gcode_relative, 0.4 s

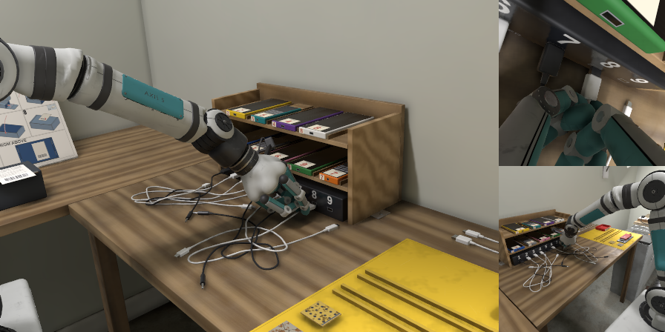R 688 -15 18, 62 -23 -75, -32 -95 3, 5, tips 0 -5 142, -21 7 91, 6 10 148, 14 1 115, 9 -9 117. Base. Camera 159 -779 459, 45 82 -34, 86 -50 -7

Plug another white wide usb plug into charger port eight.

G91 G1 X3.4 Y3.3 Z-1.5 A-0.7 B-0.4 C0.2 S1.1
M100 (thumb) 0.0 2.2 -1.2
